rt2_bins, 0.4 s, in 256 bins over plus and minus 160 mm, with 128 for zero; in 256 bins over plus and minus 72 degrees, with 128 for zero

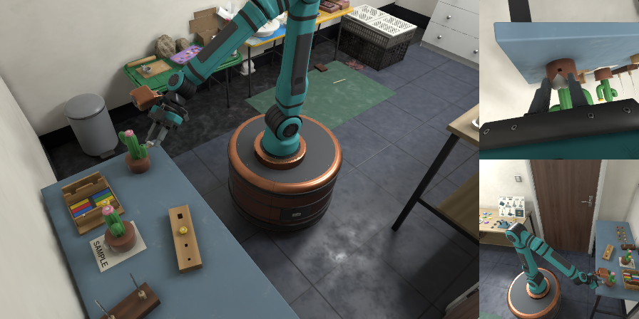R 623 -223 56, 82 4 -57, -4 100 0, 29. Base. Camera 1120 507 836, -56 -40 -72, -58 81 0

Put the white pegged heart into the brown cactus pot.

0 129 128 121 127 128 128 254 128 128 128
